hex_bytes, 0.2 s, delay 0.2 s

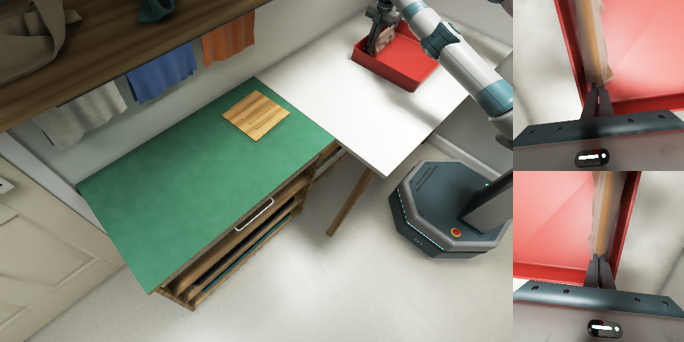R 690 830 1364, 0 100 1, -70 -1 71, 4. L 545 836 1223, 0 100 0, 70 0 -71, 5. Base. Camera 903, 0 85 52, 100 0 0

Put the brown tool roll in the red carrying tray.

7FD7DF8257598057FFFFF80982181E8A07F87F3FFF800800800
